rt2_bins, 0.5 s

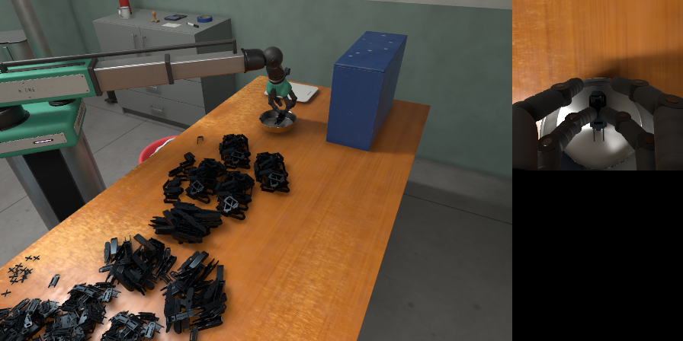R 57 975 63, -23 25 -94, 72 69 1, 27, tips 18 -21 147, 18 22 147, -18 9 147, -18 -9 147. Camera 1225 550 698, -77 20 -61, 28 96 -4

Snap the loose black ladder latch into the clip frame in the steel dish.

0 128 128 124 128 128 128 199 128 128 128 128 128 128 128 128 128 128 128 128
